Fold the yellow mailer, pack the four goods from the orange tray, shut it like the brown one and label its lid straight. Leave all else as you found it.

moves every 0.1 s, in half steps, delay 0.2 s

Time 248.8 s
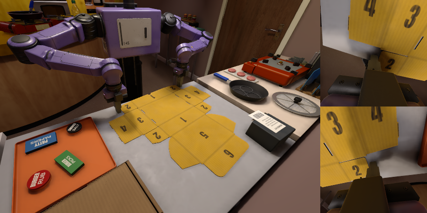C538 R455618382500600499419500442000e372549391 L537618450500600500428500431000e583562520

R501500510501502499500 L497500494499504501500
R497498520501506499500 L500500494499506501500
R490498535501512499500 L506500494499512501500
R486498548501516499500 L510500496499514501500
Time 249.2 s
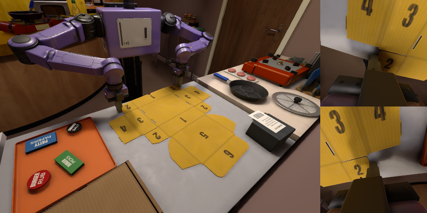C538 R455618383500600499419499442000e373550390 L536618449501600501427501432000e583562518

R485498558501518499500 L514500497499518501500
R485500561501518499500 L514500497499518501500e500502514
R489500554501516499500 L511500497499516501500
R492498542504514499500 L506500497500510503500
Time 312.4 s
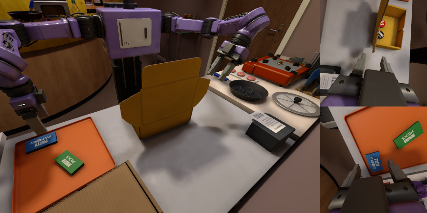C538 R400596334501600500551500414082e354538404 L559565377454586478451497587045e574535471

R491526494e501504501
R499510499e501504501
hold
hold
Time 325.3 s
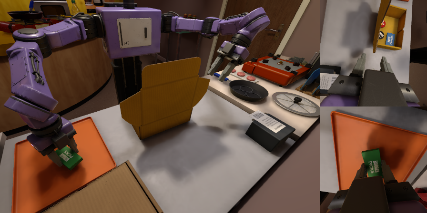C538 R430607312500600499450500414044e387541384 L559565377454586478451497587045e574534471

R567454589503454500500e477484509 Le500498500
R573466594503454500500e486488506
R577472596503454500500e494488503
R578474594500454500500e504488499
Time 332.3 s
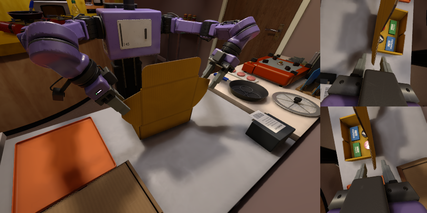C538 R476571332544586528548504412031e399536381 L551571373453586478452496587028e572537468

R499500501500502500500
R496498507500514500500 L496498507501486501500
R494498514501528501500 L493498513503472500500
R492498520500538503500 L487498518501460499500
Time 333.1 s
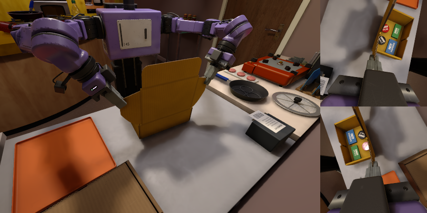C538 R475571335547586519530504405002e390536383 L549571376459586470436496577002e576537475

R499498524501546501500 L480498514503454500500
R502498524501546501500 L479498513503454500500
R502498524499546501500 L479498513501454499500
R503500525499546501500 L477498511500454497500e504482513
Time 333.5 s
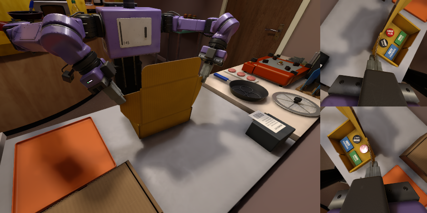C538 R474571339550586505504504400002e380536386 L546571378469587461418496556002e580535481

R503500525497546500500 L477500511497454497500
R503502528494544497500 L475502511496454496500
R503504531491544497500 L473502513493456496500
R503506531490544496500 L472504514491456494500
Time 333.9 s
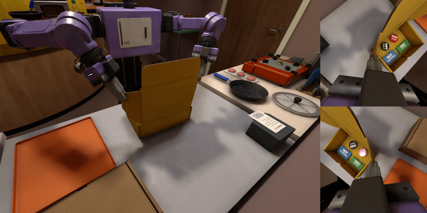C538 R474571343549587490476502403002e375534389 L543571380482587454405498532002e581531484

R504506532490544493500 L470506516490456496500e494482494
R506508531490542493500 L470506513487456496500e493484490
R507510530491542492500 L470508510487458496500e489486480
R509510528491542492500 L472508509489458497500e483484472
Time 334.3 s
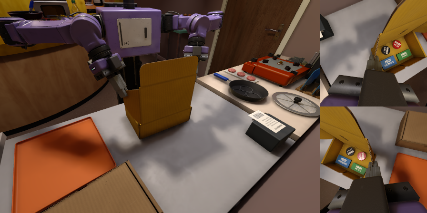C538 R475571348547584472451498413002e370533391 L538572382499584446400502505002e581527485

R510510527493544490500 L472510506487458499500
R511512525493544490500 L472510506487458499500
R511512525493542490500 L472510503486458500500
R513512524494542489500e535504481 L472510500486458500500
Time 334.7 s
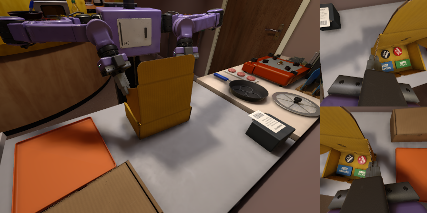C538 R476572353542579456430497428002e370533391 L534573384515580442402503479002e579525481

R513512521494542489500 L473512499486458500500
R514512520496542487500 L475512497484458502500e460488449
R514514520494540486500 L475512497484460502500e459492451
R510518521490534485500 L477518503480468500500
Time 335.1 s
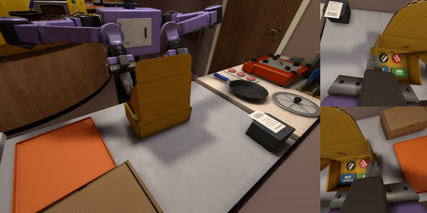C538 R478574357534574442414499449002e375533388 L529574385531574441411501455002e573521474

R503526523482524482500 L479524510475476495500
R496534524474512480500 L480532517470488487500
R490538524469504480500 L483538523466496483500
R485540521467494485500 L489540526470506479500
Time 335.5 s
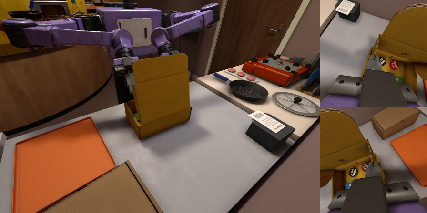C538 R479576360528566430405506468002e382534386 L525577385544566440422494437002e567519466

R483538517466486492500 L495538525473516476500
R480534511469478500500 L500534523480522475500e507524499
R482528507473476504500 L503530520487524476500
R487520504483482506500 L503522514494518483500
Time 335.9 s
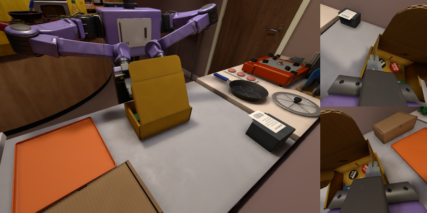C538 R477582364535547419407509465002e379540387 L523582389550548428421492440002e564521463

hold
R499504501
hold
hold
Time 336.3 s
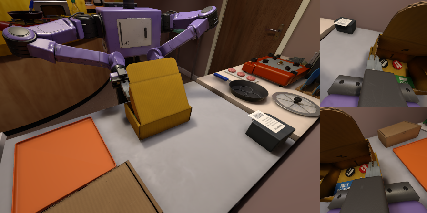C538 R475586365544536417411503454002e373542389 L524586392547537420414498449002e565523463

R500500503503500503518
R499502504
R496516510507500504500
R492530511511500508500
R480540511517500511500 L500504500
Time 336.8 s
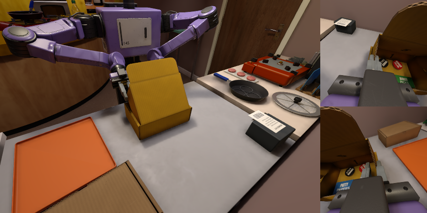C538 R474586365543537418411503454020e373542390 L524586392547536419414498449002e565523463

R469540503520500511500
R456528490520500511500
R448512473520500511500
R452486447
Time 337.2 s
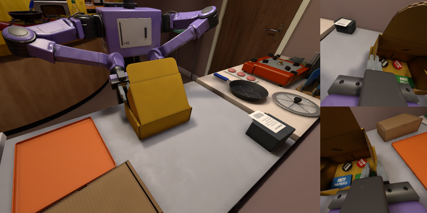C538 R472591367541545421411502454020e371542390 L524586392547536419414498449002e565523463

R461462422509498506500
R473450414503488511500
R481446422503476520500
R488440441504466527500
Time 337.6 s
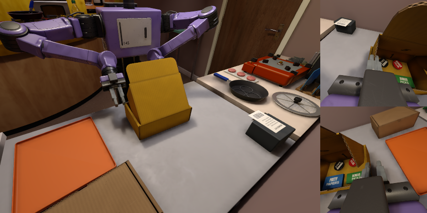C538 R464591360539554425411501454020e362539397 L524586392547537419414498449002e565523463

R494430458504462530540
R503422477502462530540
R510418493502462530537
R516418504503462531500
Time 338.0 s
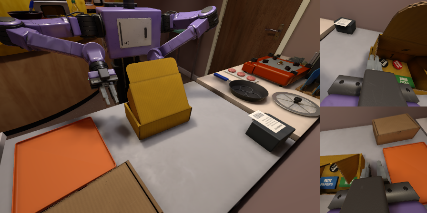C538 R461581348543561433420491441034e357535401 L524586392547537419414498449002e565523463

R517418511503460531500e520474486
R517420511503460531500e523472483
R517420514503460531500e528468480
R521422515503462531500e538458476
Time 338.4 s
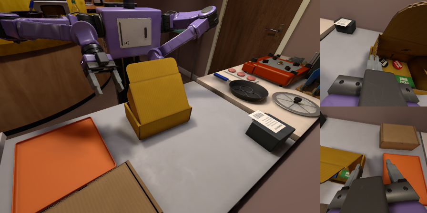C538 R463567348545570444438479425071e358531401 L524586392547537419414498449002e565523463

R528426520503462531500e546454473
R541438524503462531500e559450469
R554452528503462531500e570450466
R567470532503464531500e580452464
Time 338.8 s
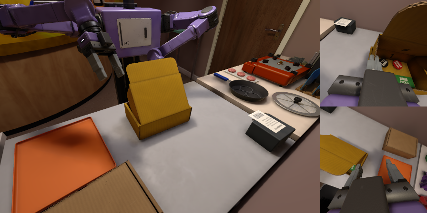C538 R467554350543578455461471413071e363525397 L524586392547537419414498449002e565523463

R572484535504464530500
R575496535504464530500
R577502536504462530500
R577504536502462530500
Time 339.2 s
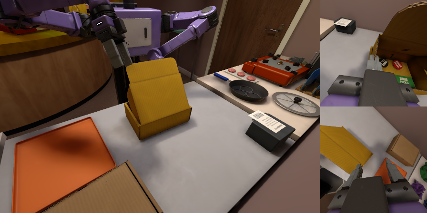C538 R477547356536586465487468406071e376517391 L524586392547537419414498449002e565523463

R577504536502462530500e600472484
R577502536502462530500e605478488
R577502536503462531500
R574502536503462531500
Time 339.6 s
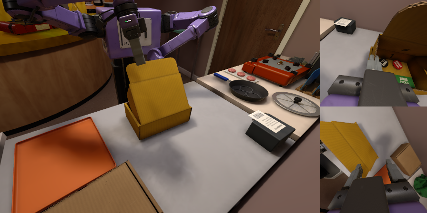C538 R489547362527593474513469406071e392510388 L524586392547537419414498449002e565523463

R574506539503464528500
R577518550502472521500e599494511
R574530559501482513500e588502511
R547536561506492508500e555506507
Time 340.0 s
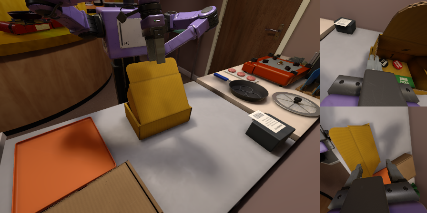C538 R502548368515597480539476411071e411506388 L524586392547537419414498449002e565523463

R513536552510498507500e521506501
R489538542513500507500
R480544534513500507500
R485550527513500507500
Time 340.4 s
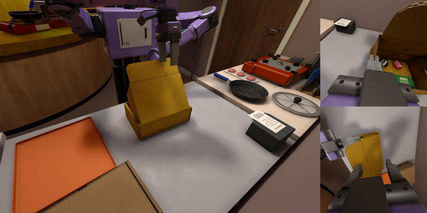C538 R511553378509598484547481414071e423507390 L524586392546537419414498449002e565523463

R489554520513500507500
R494558511513500507500
R497560503513500507500e508534489
R501558496511500506500
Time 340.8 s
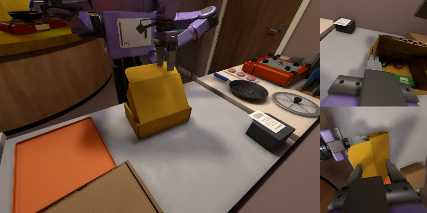C538 R508560383505599491548490413071e422509389 L524586392546537419414498450002e565524463

R504550490510500504500
R506536489506500503500
hold
hold
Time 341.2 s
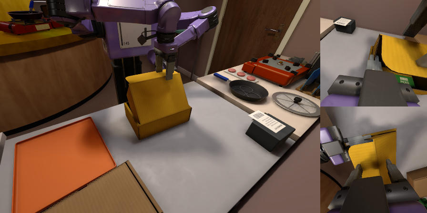C538 R508569383501600499548498412072e424514387 L524586392546537420414498450002e566524464

hold
hold
L499500504501500501518
L497502506
L494516511506500503500
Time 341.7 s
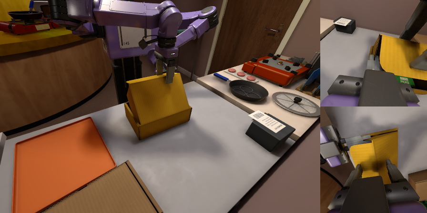C538 R508571383500600500548500413072e425515387 L524586392546537420414498449002e566524464

L492530517510500507500
L499544527517500511500
L512542531521500513500
L534530531523500511500
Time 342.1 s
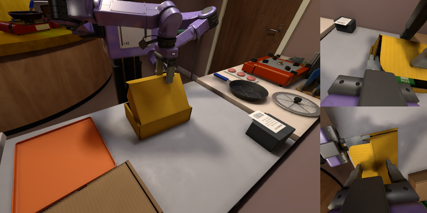C538 R508572383500600500549500413071e425515387 L523588393546539420414499449010e565524463

L548514528521500513500
L562506505517504517500
L573504483514506523500
L573506466514510528500
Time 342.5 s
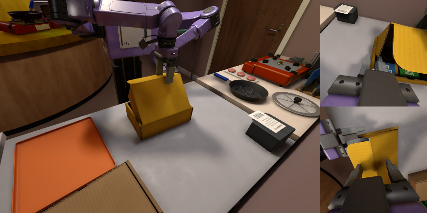C538 R508571383500600500548500412071e425515387 L527593398543551426414499450021e570523468

L570504460514512534479
L565502457516514538500
L561502453514516540500
L558504450517514542500
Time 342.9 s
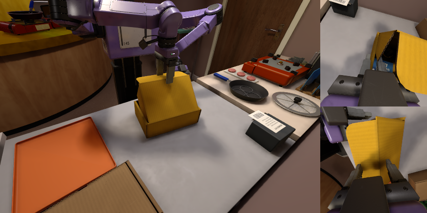C538 R509572383500600500548500412071e425515387 L538595394530564429412490454010e578521482

L555502442520514545500e507492521
L549500439519514547500
L548500435520512548500
L545502429520512548500
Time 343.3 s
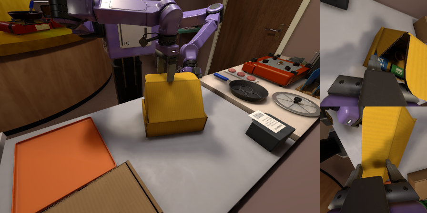C538 R510569383501600500548499412070e425514387 L546595387509573432411475462000e581521489

L541502425523512548500
L518504428522516547500
L502506432517516545500
L484510439516516544500
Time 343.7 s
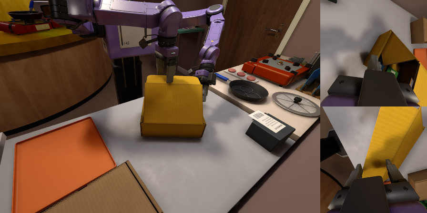C538 R509571383500600500548499412071e425515387 L554596376484578439417456466000e580523486

L467512445514516542500
L453512454514516542500
L443512461514516542500
L436516465516516541500
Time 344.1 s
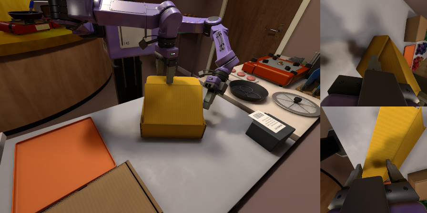C538 R509572382500600499548499412071e425515387 L553597365459576450427440468000e576536474

L428522468514514537500
L415530472510510524500
L405536479e460532469
L414540496
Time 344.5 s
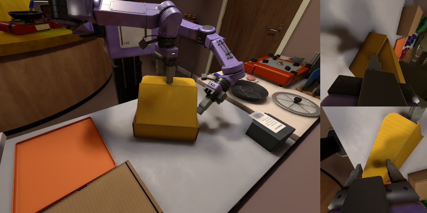C538 R509571383500600499548499412071e425515387 L543598359437567460440426469000e565545462

L432544512
L458546514
L475544511504502496500
L486544506
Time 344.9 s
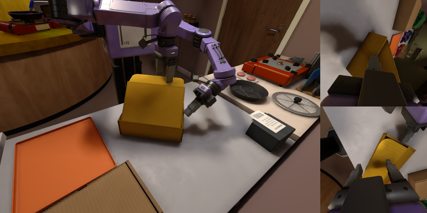C538 R509571383501600499548499413071e425515387 L531598357432562462446422470000e562548459

hold
hold
R503502494507512501500 L489540503
R507498496514524503500 L489536503
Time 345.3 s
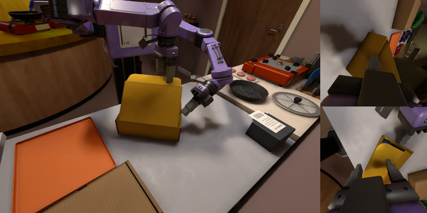C538 R509571383500600499548499413071e425515387 L529598358431561461447421470000e564548461

R510496499518534504500 L492532503
R510496499521538504500 L492530503
R510496499521538504500e516502504 L492528503
R511496497521540504500e514506503
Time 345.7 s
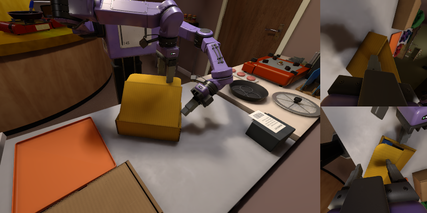C538 R510571384500600505539504408071e426514387 L529598358431561461447421470000e564548461

R511496491521540504500
R511498489520540503490
R510500482520538503500
R510502479520538503487
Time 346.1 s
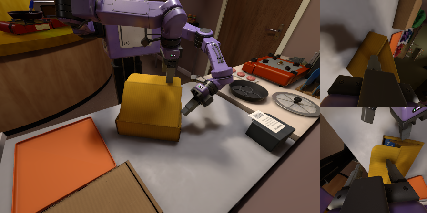C538 R512569384500599516518516403071e429514388 L529598358431562462446421470000e564547461

R505504472518534504500
R503508469511528503476
R500510472494516503500
R500508483475508503500
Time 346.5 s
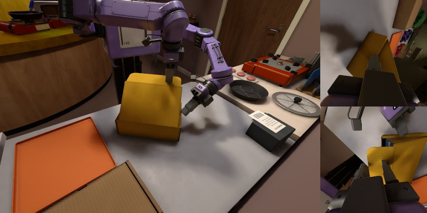C538 R513569382503596527496527404048e431515389 L529598358431562462446421470000e564547461

R499508490459502505500e493470507
R499508493452502506500e493466510
R500508494452500506500
R500506494453500507500
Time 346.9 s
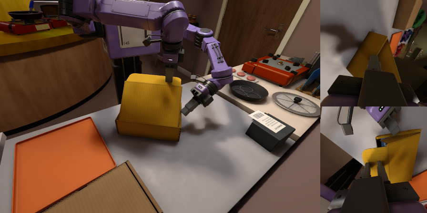C538 R513570379502598517488517402023e431513389 L529598358431562462446422470000e564547461

R499502490455500506500
R497498480458500506516
R494494469470500504500
R496494462484500502533
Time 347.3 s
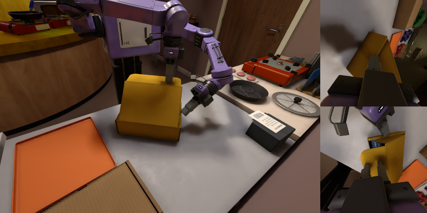C538 R513570378499599489488489401024e431507392 L529598358431562462446422470000e564547460

R496498465496500501500
R497504475503500500500
R498514482506500500500
R498520482510500499500
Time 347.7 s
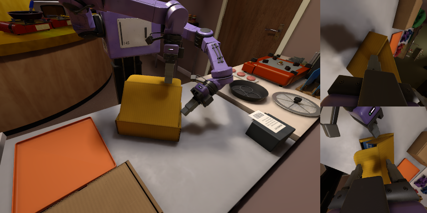C538 R513569374497597476488476404071e431504394 L529598358431562462446422470000e564547460

R497526477513500499500
R497528475517500497500e496534482
R497532475517500497500
R497536475517500497500
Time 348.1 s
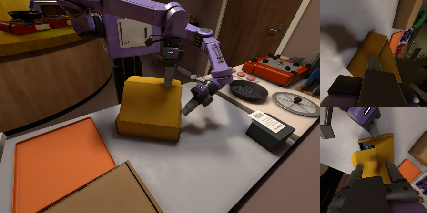C538 R512571372498598481488481403071e431506392 L529598358431562462446422470000e564547460

R496538476517500497500
R497534477514500497500
R497526480
hold
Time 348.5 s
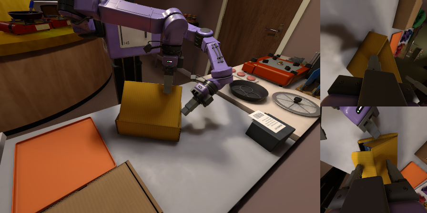C538 R512576369499600491488491401072e431512390 L529598358431562462446422470000e564547461

R499510490500500500500
hold
hold
R500518489497500500500
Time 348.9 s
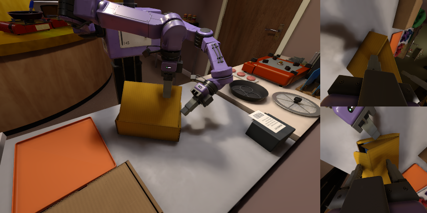C538 R512578367500600495488495401071e431514389 L529598358431562462446422470000e564547461

R499530487496500501500
R498542484492500503500
R499544487487500501500
R499544493480500503500e503504500
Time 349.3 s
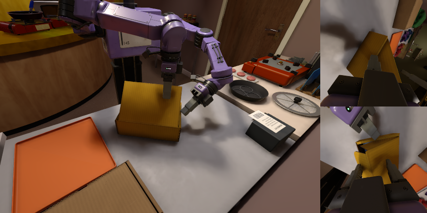C538 R512580367500600495488495401071e431515389 L529598358431562462446422470000e564547460

R500542500475500503500e504500501
R501540504470500504500
R501536507470500504500
R501536510470500504500
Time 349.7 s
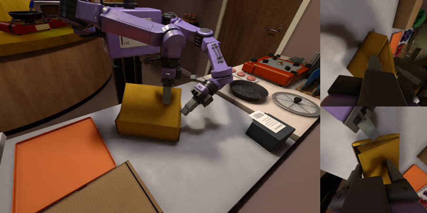C538 R512586366499599486488486402071e431516389 L529598358431562462446422470000e564547460

R501536510472498506500
R500528506480498503500
hold
hold
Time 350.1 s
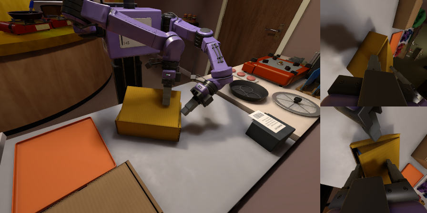C538 R512591368497595468488468406072e434514390 L529598358431562462446422470000e564547461

hold
R501508501511500500503
R501512507521500498508
R501514510528500497500
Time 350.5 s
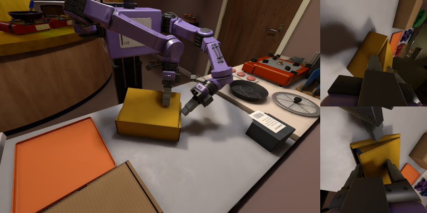C538 R512593369496593463489463408072e435513391 L529598358431562462446422470000e564547460

R501514510532500496504
R501516513532500496500
R503516511532500496500e487534485
R501516510532500496500
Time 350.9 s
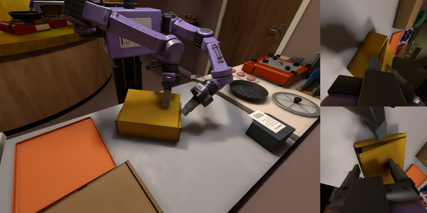C538 R512594371497597475489475404085e434515390 L529598358431562462446422470000e564547460

R501514507532500496500
R500512503532500496500
R500512500532500496500
R500512497532500496500
